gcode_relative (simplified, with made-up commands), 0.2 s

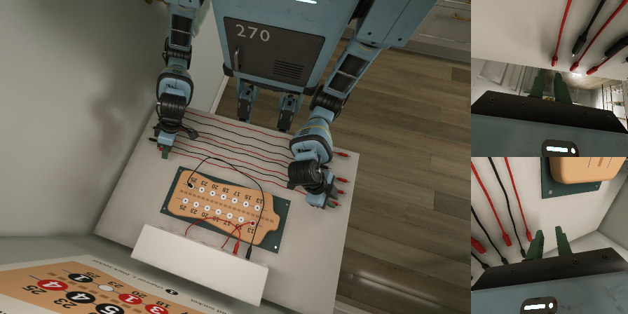R 397 -280 70, 49 -20 -85, 86 26 44, 24. L 383 326 52, 8 66 -75, -99 13 1, 19. Base. Camera 580 85 836, -30 -14 -94, -31 95 -5

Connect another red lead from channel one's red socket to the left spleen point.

T1 G91 G1 X-8.9 Y-15.3 Z-9.1 A-13.2 B5.6 C-0.4 S24.4
T2 G91 G1 X-3.6 Y3.9 Z-1.7 A0.3 B0.2 C1.6 S19.4
